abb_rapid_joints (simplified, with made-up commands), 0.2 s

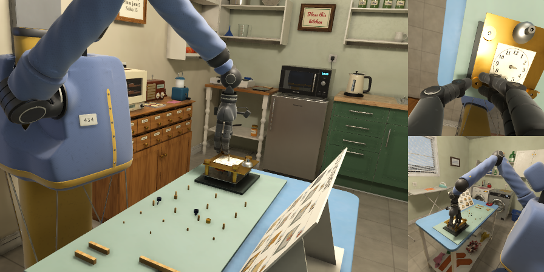R joints 138 -7 -115 106 -45 37 -79, 550 262 104, 0 0 -100, 30 -95 0, 13, tips 0 -20 176, 15 15 178, -15 16 178. Torso joints 454. Base. Camera 1141 -782 472, -53 81 -26, 82 57 8
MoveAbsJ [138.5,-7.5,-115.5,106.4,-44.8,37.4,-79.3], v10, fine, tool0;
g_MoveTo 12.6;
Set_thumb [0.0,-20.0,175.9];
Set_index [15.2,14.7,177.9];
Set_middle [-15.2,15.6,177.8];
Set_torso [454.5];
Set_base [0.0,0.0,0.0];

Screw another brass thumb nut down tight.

MoveAbsJ [135.8,-6.8,-112.8,105.5,-50.0,36.9,-55.5], v60, fine, tool0;
g_MoveTo 0.0;
Set_thumb [0.0,-15.0,174.4];
Set_index [15.2,9.8,176.4];
Set_middle [-15.2,10.3,176.0];
